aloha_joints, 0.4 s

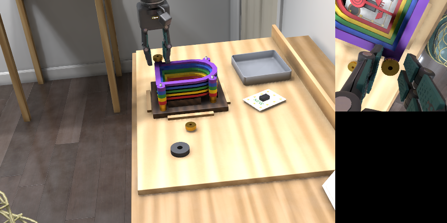R joints 158 -4 10 107 0 -51 116, 682 -102 122, -1 0 -100, -97 26 1, 36. Torso joints 480. Camera 277 -1131 640, 32 78 -54, 90 -42 -8
[2.752, -0.078, 0.174, 1.871, 0.006, -0.885, 2.018, 0.32, 0.480]

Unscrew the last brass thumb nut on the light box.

[2.744, -0.026, 0.213, 1.874, -0.074, -0.884, 1.851, 0.12, 0.480]
